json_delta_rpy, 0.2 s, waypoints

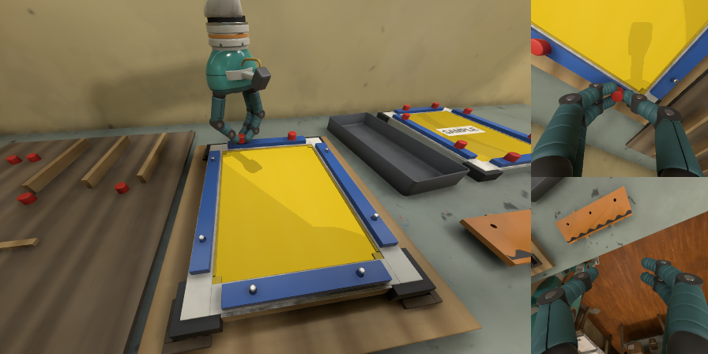R 334 -428 203, 0 0 -100, 1 -100 0, 60, tips 0 -39 145, 12 38 146, -12 38 146. L 505 135 70, 1 -1 -100, -77 63 -1, 7, tips 0 12 144, 12 -11 145, -12 -12 146. Base. Head 12 41. Camera 190 17 247, 74 15 -66, 20 -98 0

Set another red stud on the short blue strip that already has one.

{"right": {"position": {"x": 0.1, "y": -0.1, "z": -0.1}, "thumb": {"thumb_x": 0.0, "thumb_y": -0.3, "thumb_z": 0.0}, "index": {"index_x": 0.0, "index_y": -0.1, "index_z": 0.3}, "middle": {"middle_x": 0.0, "middle_y": -0.1, "middle_z": 0.3}}, "left": {"position": {"x": 0.2, "y": -0.1, "z": 0.2}, "grip": 0.06, "thumb": {"thumb_x": 0.0, "thumb_y": 1.0, "thumb_z": 0.0}, "index": {"index_x": 0.0, "index_y": -2.0, "index_z": 0.0}, "middle": {"middle_x": 0.0, "middle_y": -1.0, "middle_z": 0.0}}, "head": {"pan": 0.0, "tilt": -0.1}}
